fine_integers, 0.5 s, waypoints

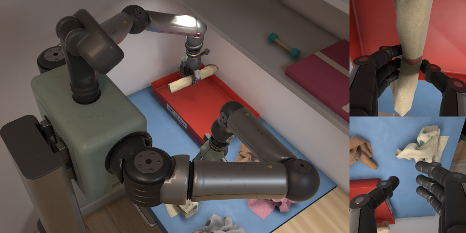R 399 -98 222, -1 20 -98, -100 4 1, 26, tips 0 -23 145, 23 21 147, 0 21 146, -23 21 147. L 675 360 156, 0 7 -100, -3 -100 -7, 24, tips 0 26 145, 23 -14 147, 0 -15 147, -23 -18 147. Base. Camera -192 -698 1349, 41 55 -73, 81 -59 1
39897,-9763,22195,-20781,21622,2241,2581,0,-2271,14480,2303,2067,14657,0,2080,14633,-2303,2054,14664,67505,35961,15573,-30739,407,0,2410,0,2642,14502,2303,-1416,14715,0,-1538,14708,-2303,-1759,14662,0,0,0

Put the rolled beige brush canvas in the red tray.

39929,-9702,22184,-20723,21557,2258,2594,0,-2369,14481,2303,2079,14642,0,2069,14638,-2303,2053,14613,67511,35966,15599,-30739,409,-8,1030,0,972,14009,2303,-584,14420,0,-574,14340,-2303,-931,14397,1012,319,2
